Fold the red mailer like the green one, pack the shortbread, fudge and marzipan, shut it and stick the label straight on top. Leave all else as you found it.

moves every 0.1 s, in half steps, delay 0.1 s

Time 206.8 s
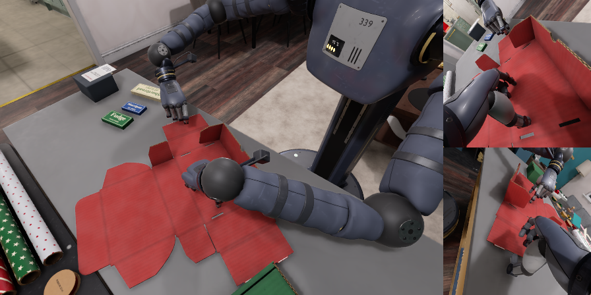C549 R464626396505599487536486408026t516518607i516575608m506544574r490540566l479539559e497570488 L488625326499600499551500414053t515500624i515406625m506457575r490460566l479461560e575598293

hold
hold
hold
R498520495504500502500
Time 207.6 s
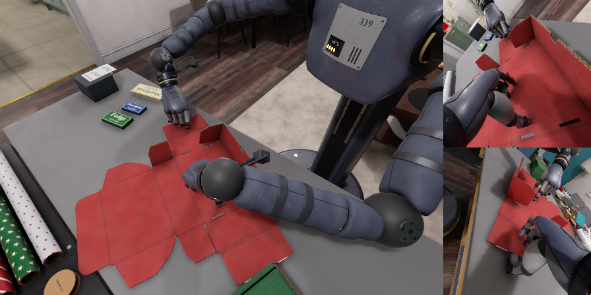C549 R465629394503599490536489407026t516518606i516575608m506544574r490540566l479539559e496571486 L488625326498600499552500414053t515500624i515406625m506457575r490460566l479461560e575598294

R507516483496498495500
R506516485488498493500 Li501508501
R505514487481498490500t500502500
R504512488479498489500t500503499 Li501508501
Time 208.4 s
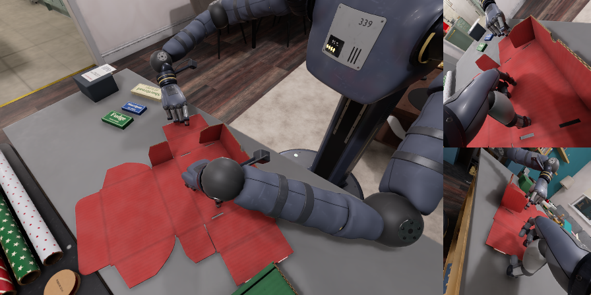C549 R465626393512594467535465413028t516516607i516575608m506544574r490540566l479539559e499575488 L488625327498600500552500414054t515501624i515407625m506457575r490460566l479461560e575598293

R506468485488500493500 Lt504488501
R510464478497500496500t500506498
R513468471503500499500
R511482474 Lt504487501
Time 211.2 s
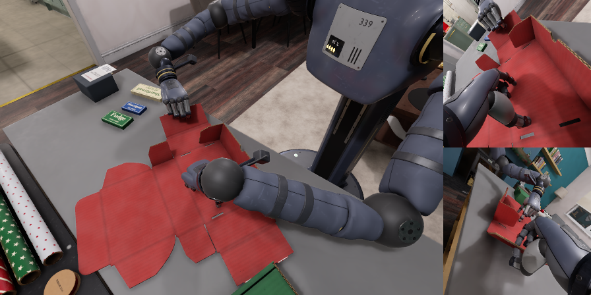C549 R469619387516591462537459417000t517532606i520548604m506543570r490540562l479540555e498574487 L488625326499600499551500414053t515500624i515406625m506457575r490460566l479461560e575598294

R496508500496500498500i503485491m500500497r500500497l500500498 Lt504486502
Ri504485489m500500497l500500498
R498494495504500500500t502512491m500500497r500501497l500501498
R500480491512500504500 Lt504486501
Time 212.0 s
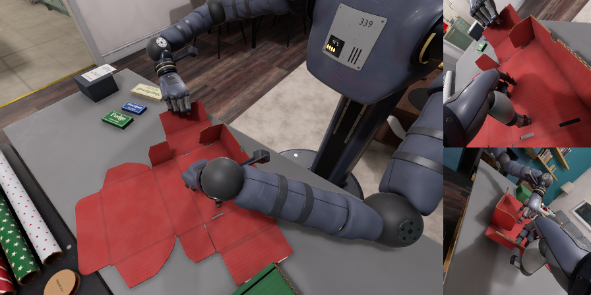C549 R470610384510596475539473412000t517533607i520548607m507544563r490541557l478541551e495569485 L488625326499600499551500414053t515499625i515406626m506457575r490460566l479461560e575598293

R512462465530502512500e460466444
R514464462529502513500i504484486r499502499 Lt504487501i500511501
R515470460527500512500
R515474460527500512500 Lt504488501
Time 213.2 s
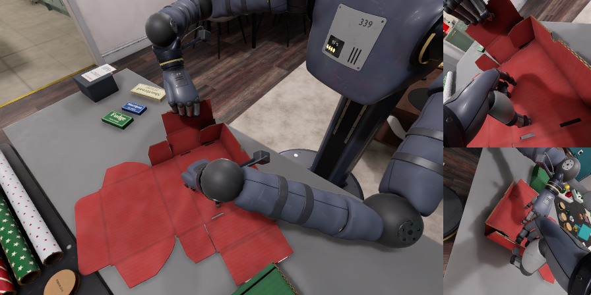C549 R477600372496599509540510409000t517534608i520548608m507545563r490543556l478542551e484558466 L488624326498600500551501414053t516500625i515407625m506457575r490460566l479461560e575598293

R488498518485502494500
R480504533476500489500
R483502527481500492500 Lt503488501
R490496510
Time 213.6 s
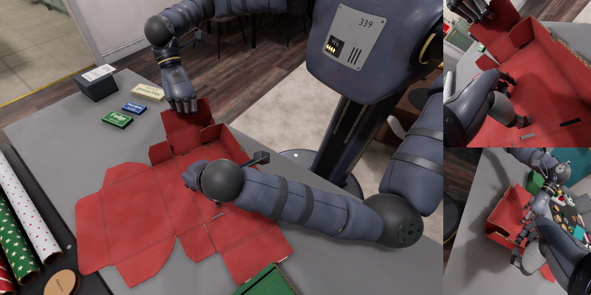C549 R474602376501600497540497409000t517534608i520548608m507545563r490543556l478542551e488562474 L488625326498600500551501414054t516501624i515407625m506457575r490460566l479461560e575598293

Li500511502
hold
Rt501511491i504483483 Lt503487502
R493494505 L507548499
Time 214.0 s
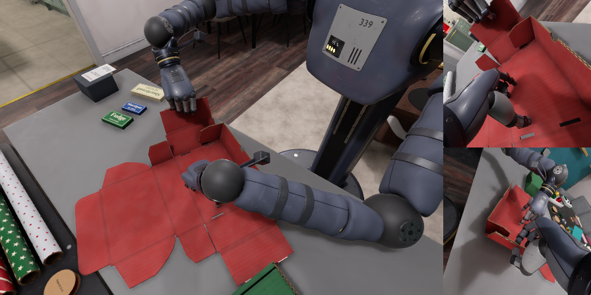C549 R475602376501600497540496409000t517534608i520548608m507545563r490543556l478542551e488562474 L488625326498600501551501414053t516500624i515407626m506457575r490460566l479461560e575598293

R486492517 L506536501
R479492534 L503522504
R475492543 L495518518
R476492549 L490520531t502493500
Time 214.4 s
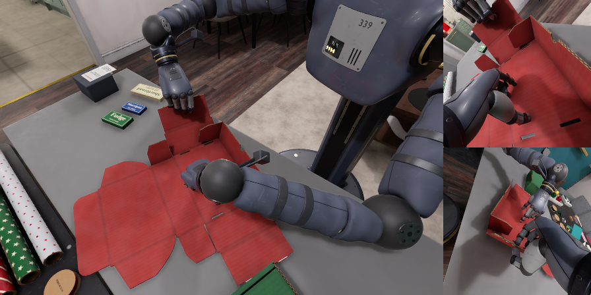C549 R471602381501600497540496409000t517533608i520549607m507545563r490543556l478542551e489562478 L487624328498600502551503414045t518492626i514407626m506457575r490460566l479461560e574598294

R477492551 L486522538t501497500
R476494549e502490508 L485522540t500500499i501510500
R478494545 L485522540t499503499
R479494543 L484522539t499505499
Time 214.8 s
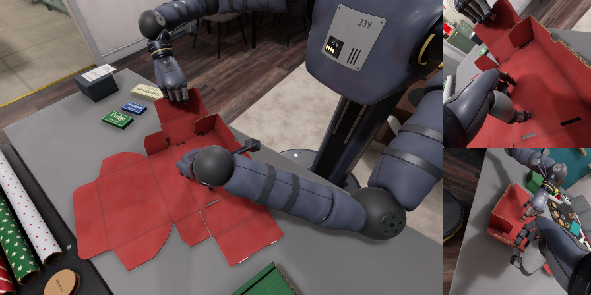C549 R467602390501600496540496409000t517533608i520549607m507545563r490543556l478542551e492560484 L483624337498600503551503414044t518491625i515407625m506457575r490460566l479461560e570598299

R481494540 L485522537t498507500
R485494533 L486522535t497507500
R490494522 L488522530
L492520523i500508501
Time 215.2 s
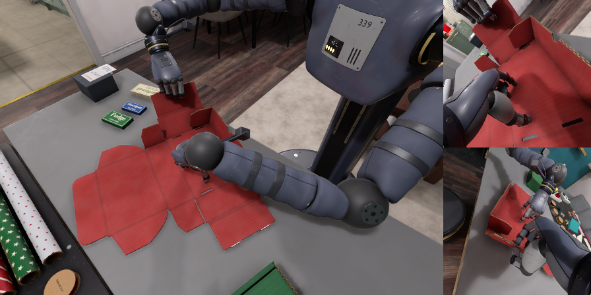C549 R464602396501600496540496409000t516533608i520548607m507545563r490543556l478542551e494559487 L479624345498600503551503414050t515499625i515410625m506457575r490460566l479461560e565598304

L498520512i500506501
L503520504i500503501
Li500500501
Li500498501
R497504505498500499500t501509495i503486487 Lt500498500i500500497
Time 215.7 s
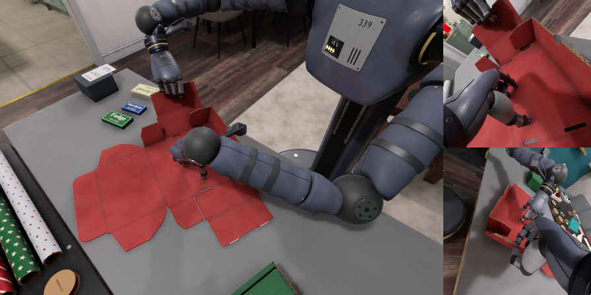C549 R464602396501600497540497409000t516533608i520548607m507545563r490543556l478542551e494559487 L478624347498600503551503414049t515499625i515414626m506457575r490460566l479461560e564597305

R493510512488498493500t500503498i501495496 Lt500494496i500507483
R490512519478498490500t500499500i500501501 Lt500490489i500511482
R488508518476498489500t500498500i500502501 Lt501486484i501508486
R489498517481498492500t500496500i499503501 L503506504t502486486i501502496
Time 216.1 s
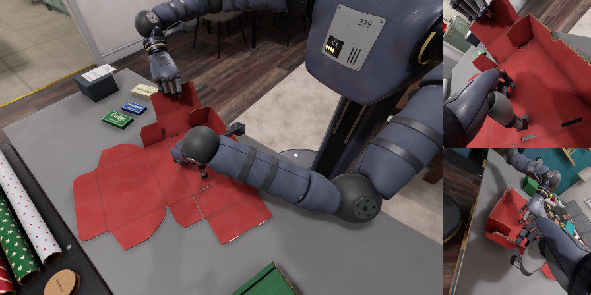C549 R462603399507598484541482411000t516532608i520549608m507545563r490543556l478542551e496562490 L478626347500600500552500414035t515490615i516423608m506457575r490460566l479461560e564598305

R493474512t500495500i499504501 L502478501t500494497i500502498
R501456503502500501500t500490499i498516500m500499505r500498504l500498504 L504454497t500490499i502510497m500500497r500499498l500499498
R513458466511502506500t499484499i498522500m500500505r500499504l500499503 L504452484502498501500t500499499i500501500m500500499r500499500l500499500
R525472432519504508500t498484508i497526505m500498507r500498507l501498505e457490436 L503464465505498503500t500496497i500505499m500500499r500500499l500500499
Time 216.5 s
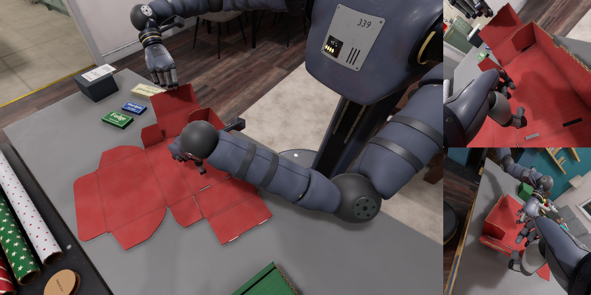C549 R461596397507598483541482411018t516521607i518564608m507544567r490542559l478540554e495560489 L478619345500600500552500415021t516479609i517430606m506457573r490459565l478461559e563595303

R527486415519504508500t499483515i497525516m500500506r500500504l501500503e453490423 L502482437509498505500t500504498i499495502m500500502r500500501l500500501
R526494414514504508500t498483515i498518516m500500505r500500503l500500503 L502496415511498506500t500501498i500499500m500500501
R527506417511504506500t501489508i500509509m500501503r500500502l500500502 L503504406510498507500i499496501m500500501
R525518420507502504500t501497502i500504502r500500502 L502510408510498507500
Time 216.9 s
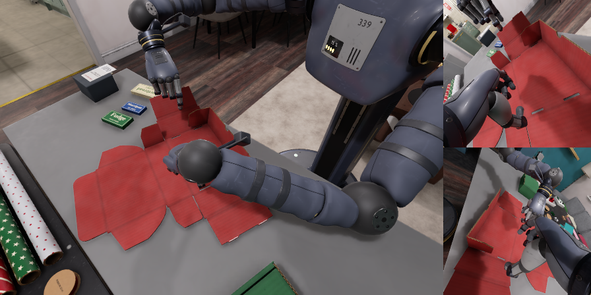C549 R466594379502600495539494408053t515500624i515591625m507544573r490541563l478540557e487558475 L478616328496600507553509416025t516481606i516426607m506457574r490460566l478461560e567594297

R521532432t500501500m500500501l501500501 L502520417509498505500
R517546448502500501500t501500500i500502500r500500502l501500501 L500532423505498503500
R512560470502500501500t499499500 L499544429
R507572488502500501500r500499501l500499501e496526469 L498546440
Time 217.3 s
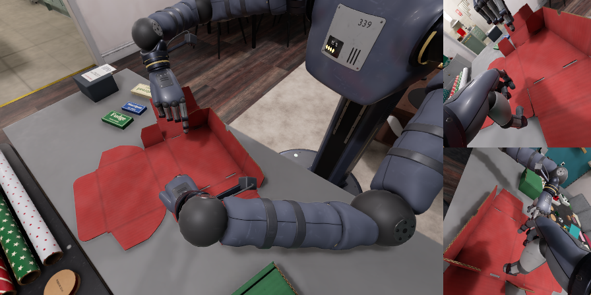C549 R470604367501600498539497408053t516500624i515593625m507544574r490541566l479540559e485563465 L477623311493599512554514417025t516481606i516425608m506457574r490460566l478461560e570593293

R504576493501500503500t499500500 L500530466
R503576495503500504500
R505572496 L504500502
R505566496502500501500
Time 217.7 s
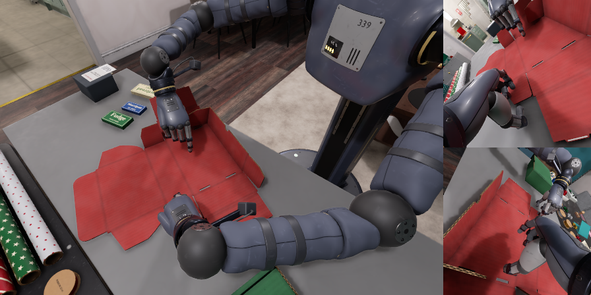C549 R470620365500600500539500408053t515500624i515593625m507544574r490540566l478539559e485568463 L477627306493599512554514417025t516481606i516425608m506457574r490460566l478461560e570592293

R503556499
R504542502
R504534505t500501500
hold
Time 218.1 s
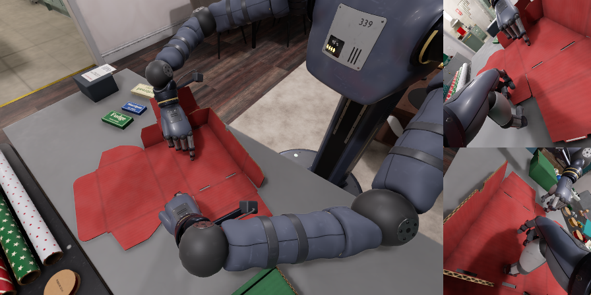C549 R470625364499600499539499408054t514499624i515592625m507544574r490540566l478539559e486571462 L478626306492599511554514417025t516481606i516425608m506457574r490460566l478461560e570592293

hold
Rt501503501i500502500
R502534505i500503500
Rt501504501
L498504499
Rt501504501 L495506497
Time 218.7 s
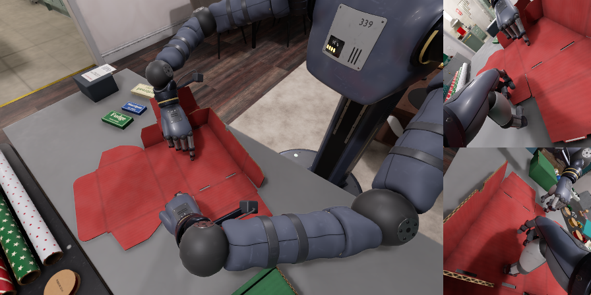C549 R470625364499600499539499408054t515499624i515592626m507544574r490540566l478539559e486571462 L477626306493599511554514417025t516481606i516425608m506457574r490460566l478461560e570592293

Rt501504501i500504500
Rt501505501
Ri500504499
Ri500501500
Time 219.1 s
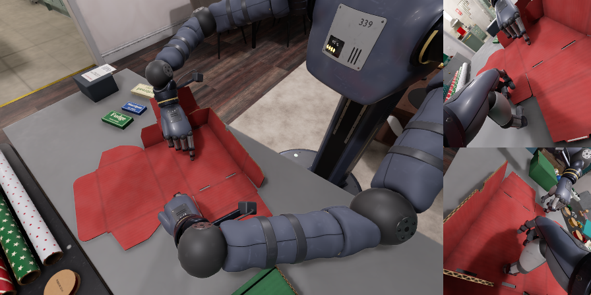C549 R470625364499600499539499408054t515499624i515592626m507544574r490540566l478539559e486571462 L477627306493599511554514417025t516481606i516425608m506457574r490460566l478461560e569592293

Rt500509501i500494501m500500499r500500499l501500499 L499504502
Rt500515501i500487501m500500497r500500497l501500497 L497504505
L497508510
R502536505t501517500i501486500m500500497r500500497l501501497 L494520511496498498500
Ri501486500m500500497r500500497l501501497 L494530511494498494500
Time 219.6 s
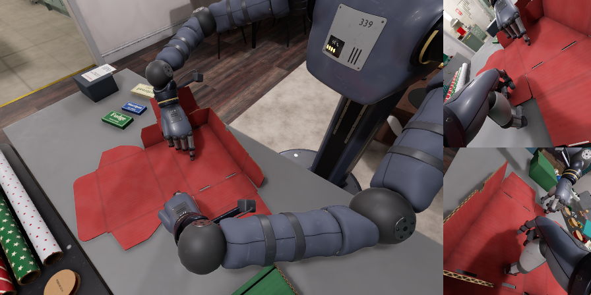C549 R470625364499600499539499408052t515500624i515591626m507544571r490540563l479539556e486571462 L476628308493599510554513417025t516481606i516425608m506457574r490460566l478461560e569593294

Rt501515500i501488500m500500497 L493526512
Rt500511501i500491501m500500497r500500497l500500498 L492522514
Rt500506501i500495501m500500497l500500498 L491524516502500501500
Rt501503501i501498501m500500497r500501497l500501498 L494524515507500504500t500501501
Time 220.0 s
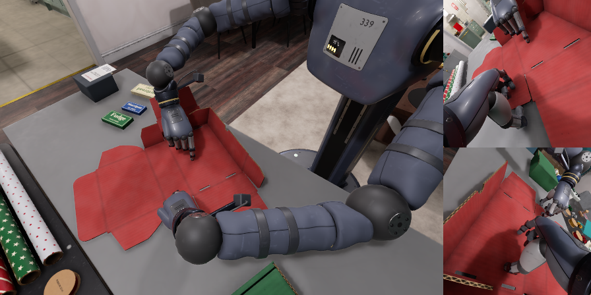C549 R471625364499600499539499408048t515504625i514589626m507544567r490540559l479540553e486571461 L475629309494599508555510417025t516481606i516425608m506457574r490460566l478461560e567593295

Rt501501500i501499500m500501498r500501499l500501499 L497522510515500506500
Rt501500500i501500500m500500501r500501501l500500501 L498522508520502509500
Ri500501500m500500503r500500502l500500503 L499520506523502512500t501499500
Rt500499500i500502500m500500504r500500503l500499503 L500516504523500512500
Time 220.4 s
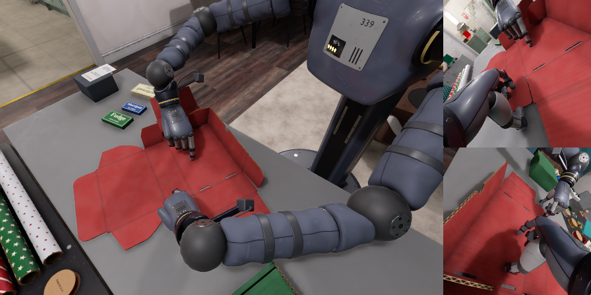C549 R470625364499600499539499408048t515503624i514590626m507544567r490541560l478540554e486571461 L475628310486597518554523419027t516483607i516425608m506457574r490460566l478461560e570595296

Rm500500504r500500503l501499503 L499506502524500511500
Rt500498500r500500503 L498494504524502511500t501499500
Rm500500502l500500502 L498478508518502509500
Ri500502500m500500502 L493462517511500506500t501498499
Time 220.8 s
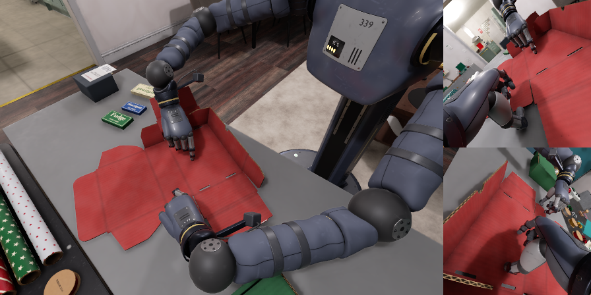C549 R470625364499600499539499408048t515504624i515590626m507544571r490541563l479539557e486571461 L475625310480593531551537422027t516483607i516425608m506457574r490460566l478461560e571597296

Rr500500501 L485456528502500501500t501497499
Rl501500501 L478458541496500498500
Rm500500501r500500501 L473466551496500495500t501496499
L470482556495502493500t501496499
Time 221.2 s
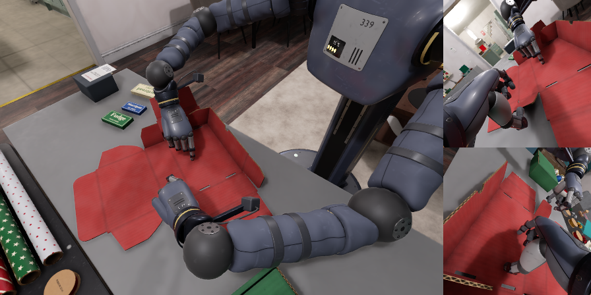C549 R470625364499600499539499408048t515503624i515589626m507544572r490541564l479539558e486571461 L472614315480594529552535422026t516482606i516425608m506457574r490460566l478461560e568594296

L470500556491502491500
L471516555489500492500
L471530555490500493500
L471538555493500492500t501505502
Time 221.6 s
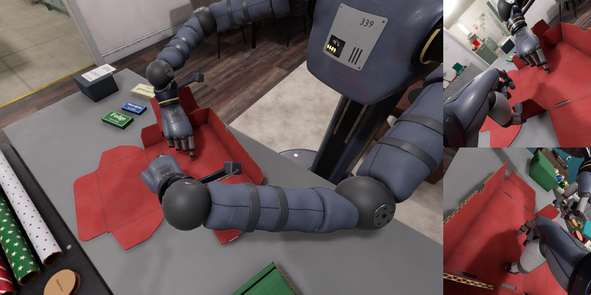C549 R470625364499600499539499408048t515504624i515591626m507544573r490541564l479539558e486571461 L466613327485597521553526419021t517477605i516425608m506457574r490460566l478461560e561591301

L471538550494500494500t500505502
R501536507t500497500 L476534541493500496500t500504502
Rr500499501 L482538534
L485542528
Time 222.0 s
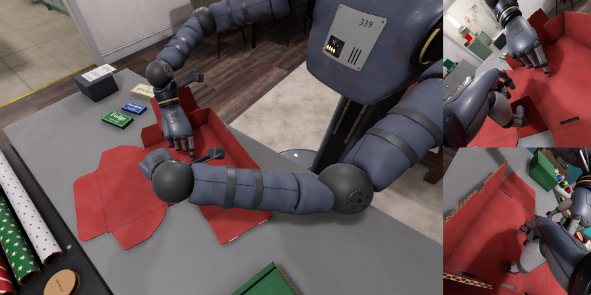C549 R470625364499600499539499408048t515504624i515590626m507544573r490541565l479539558e486571461 L461620336489598517554520418026t517482607i516425608m506457574r490460566l478461560e556591307

L489544521
L492538514t499500500
R500536509 L498522508t499500499
hold
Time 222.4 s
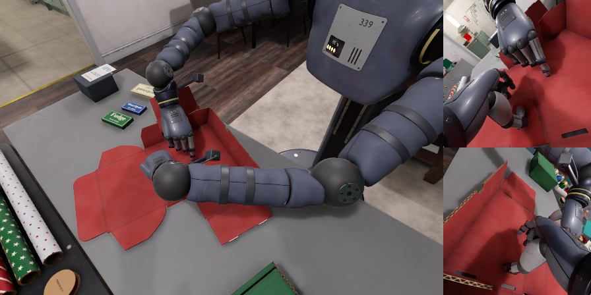C549 R470625364499600499539499408048t515503624i515590626m507544573r490540565l479540558e486571461 L460626339488598517554520418027t516483607i516425608m506457574r490460566l478461560e555592310

hold
Lt501500500
L499514502t500499500
hold
Lt500499500
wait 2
R497510510t500503501i500498500 L506488489t499505504i499494504
R494484515500500500500t500513500i501488500m500500499r500501498l500500499 L514462474t497512514i499486516e496476478
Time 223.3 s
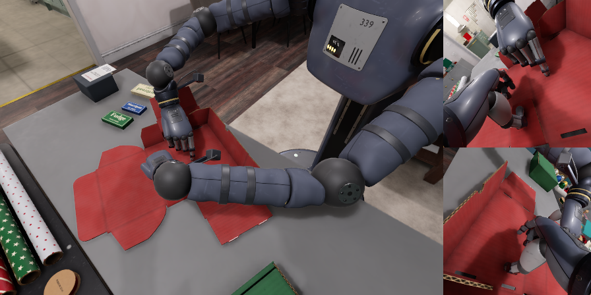C549 R470625364499600499539499408048t515504624i514590626m507544573r490540565l479540558e486571462 L460626339489598516554520418026t516482606i516425608m506457574r490460566l478461560e556592310

R481468526489500503500t501522498i502474498m500500497r500500497l500500498 L525452461t497519517i499484517
R473460538480500507500t502530496i503470495l500500497 L542458464500500500500t500516512
R469468545480502507500t502522496i502479495m500500497r500500497e510492537 L552474483496500498500t504508505i500497503
R463476539481500506500t500481498i499517491m500500504r500500503l500499503e509498525 L554490502492500494500t502500501
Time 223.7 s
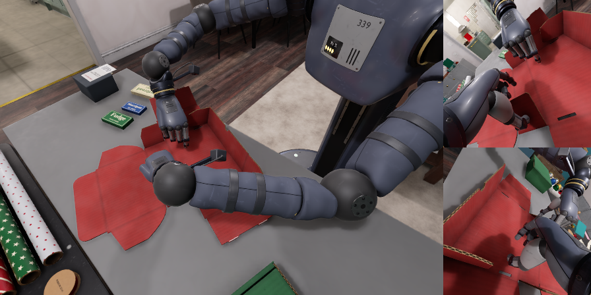C549 R465618370496599490539493408007t516530622i517562623m507544570r490540563l479540556e488568471 L466617331489598516554520418054t514501624i515407625m506457574r490460566l478461560e562592301

R458486527484500500500t500479493i499518486e503510499 L552504521489500492500
R457492516489500494500t499485485i499513487e494512477 L549514535487500491500
R458494507493498492500t500500486i500504493e488510459 L539526546485500490500t499500500
R460498499496498491500t499500492i500499498 L528536549487502491500
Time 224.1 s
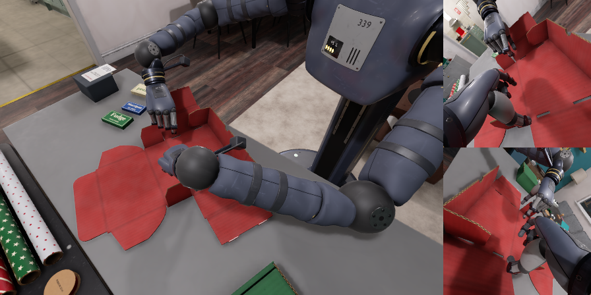C549 R455615375497598480539483409029t517516612i516576608m507544574r491540566l479539559e489569472 L477618336495600507555509417053t516500625i515407626m506457574r490460566l478461560e566596300

R472502497499500493500t500502497i500499500 L516528534492502494500
R492502498499500497500t500505499i501493499m500500499r500500499l500501500
Rt501511498i502489497m500500497r500500497l501501498 L504502502
R504500502t500501500i500501500m499500500r499500500l500500501
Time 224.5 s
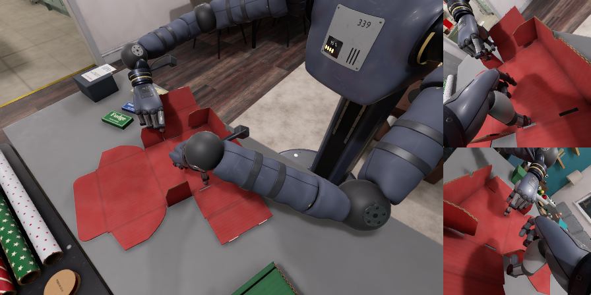C549 R451615374502598478539479410024t516519606i517572607m507544574r491540565l479539559e488570469 L479622342499600502555502416053t515500625i515407626m506457574r490460566l478461560e566597301

Rt500497500l500500501
Rm500500502r500500502
hold
R497500496501500498500 L508506506498500499500
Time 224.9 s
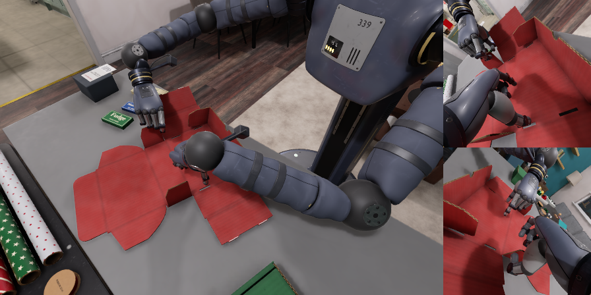C549 R450615374502598478539479410025t516519606i517575607m506544574r490540566l479539560e488570469 L479622342499600502555503416053t515500625i515407626m506457574r490460566l478461560e566597301

R482502491503498495500 L515516519496500498500
R473504483504498493500 L514528521496500498500
R468506479502498492500 L508536511
R484502466501498494500 L506534501498500499500
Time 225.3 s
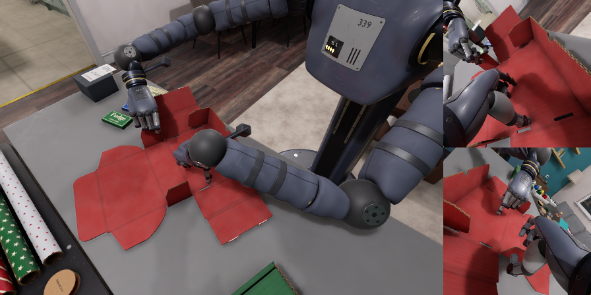C549 R446615371506598480539479410026t516519606i516575607m506544574r490540566l479539560e485570459 L481625345499600500555501416055t514502624i514408626m506457574r490460566l478461560e567598302

R512498448502500496500 L505536498t501494501i501503500
R529506438 Lt502487501i502510501m500500497r500500497l501500498
R530520444 Lt502481501i502515501
R526532452e499512447 Lt502483501i502513501m500500497r500500497l501500497
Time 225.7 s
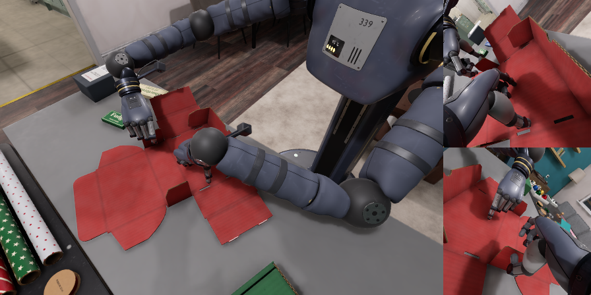C549 R449615360509598481539479410026t516518606i516575607m506544574r490540566l479539560e484572451 L481625345499600500555501416055t514503624i514408625m506457573r490460565l479461559e567598303

R520540463e501512451 Lt502485501i502511501m500500497r500500497
R515542472 Lt501486501i501510501m500500497l501500498
R510544481 Lt501489501i501509501m500500497r500500497l501500498
R506534489 Lt501492501i501506501m500500497l500500498
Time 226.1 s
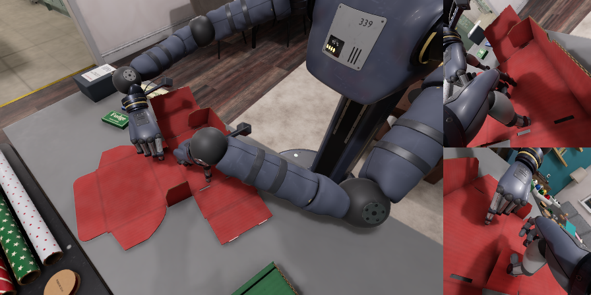C549 R453623353508598481539479410026t516518606i516575607m506544574r490540566l479539560e485575446 L481625345499600500555501416052t514500624i514409626m506456569r490460561l479460556e567598303

R502518496 Lt501494500i502504500m500500497r500499497l500500498
Lt501496500i502502500m500499498r500499499l500499499
Li501501500m500500501r500499500l500499500
R500504500 Lt501497501m500500503r500500502l500500502
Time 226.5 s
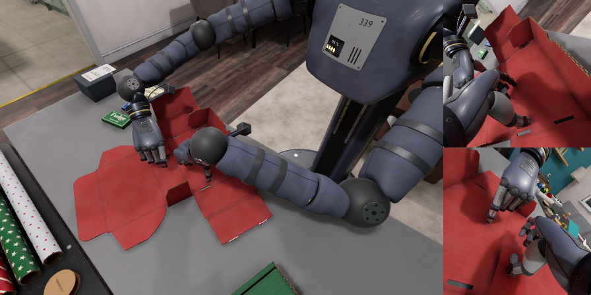C549 R453626352508598481539479410026t516518606i516575607m506544574r490540566l479539560e485576446 L481625345499600500555501416053t515500624i514409625m506456566r490459559l479460554e567598303

Li501500501m500500504r500500503
Rt500500501 Lt501498501m500500503l501501502
Lm500500503r500500502l501500502
Li501499500r500500502
R494490508t500505500i500495500 Lt501500500i501498500m500500502
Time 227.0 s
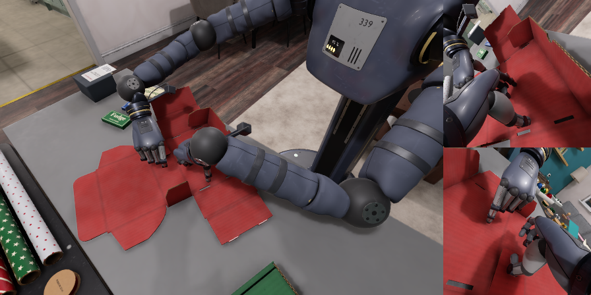C549 R453626352508598481539479410026t516518607i516575607m506544574r490540566l479539560e485575446 L481625345499600500555501416052t515500624i514409626m506456571r490459562l479460557e567598303

R484462521 Lt500505500i501493499m500500502r500500502l500500502
R478452533501500507500t501504499i501495500 L506524497t501510499i501489499m500500502r500500502
R475470539501500519500i501495500 L506504497t500513499i501486498m500500502
R472488539503502529500i500495500 L502486496499500502500t502514498i501490498r500501501l500501501
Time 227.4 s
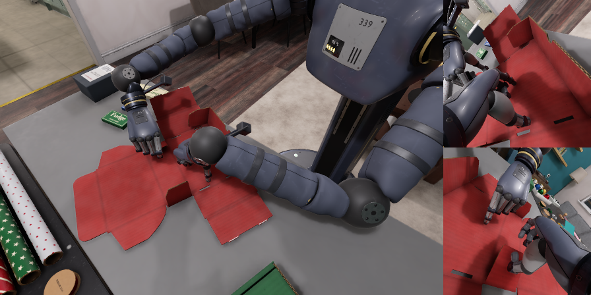C549 R449618357504598481539481410019t517523606i517570607m506544574r490540566l479539560e484572452 L481625345500600499555499416061t514504624i515401625m506456573r490459565l479460559e566598302

R475496539503504533500t500502500i500495500 L493472505495500509500t500506499i501493498
R476498540502504535500t500503500i500495500e501486528 L483472514487500516500t500501500i500499500
R476502540502502535500t500504500i500495500 L474486518481500524500
R481502531501500528500t501504500i501495500 L469496520477502526500i500502501
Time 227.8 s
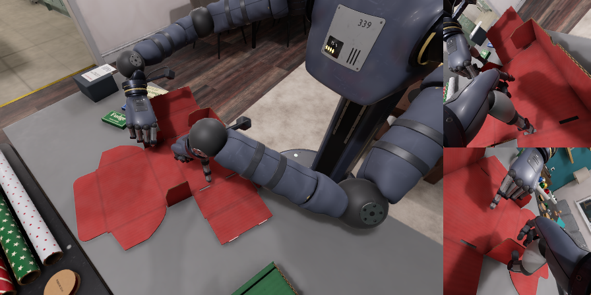C549 R442617365479596483541493409013t517526606i518563608m506544574r490540566l479539560e485568463 L478620346492599492555498416073t515513623i515393623m506456574r490460566l479461559e564597303

R494504515500500513500t501504500i501495500 L466498520477502526500t500499500
Rt500504500i500495500 L469508520481500522500
Rt500504500i500495500 L474526518489500512500
Rt500504500i501495500 L483536514
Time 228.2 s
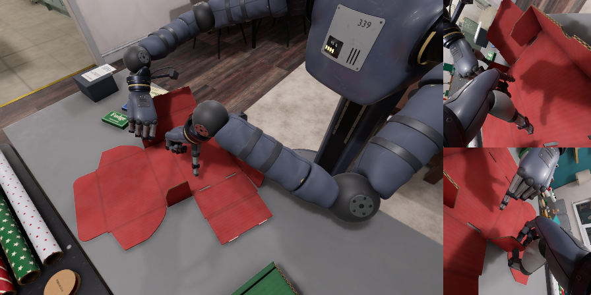C549 R440617368470594483541497409005t518531606i518557608m506544574r490540566l479539560e486568465 L470621350475594478555495417072t515513623i515394624m506456574r490460566l479461559e562597306

Rt500504500i501495500 L494540506499500502500
Rt500501500i500498500 L502530501
Rt500503498i500497498m500500499r500500499l500500499 L505524498
R500504500t501509495i501493495m500500497r500500497l500500497
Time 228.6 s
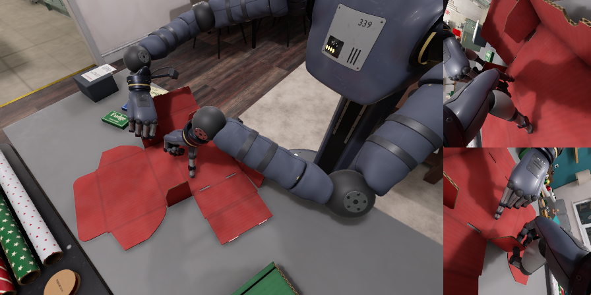C549 R440617368470594483541497409000t517533607i519553608m506544574r490540566l479539560e486568465 L468625351473594478555496416073t515512623i513393623m506456574r490460566l479461559e563598308

Rt502514492i503488491l501500497 Li503502501
Rt502515491m500500497r500500497 Li504503501
Rt502517491i503487492m500500497r500500497l501501498
Rm500500497r500500497l501500498 Li505503502
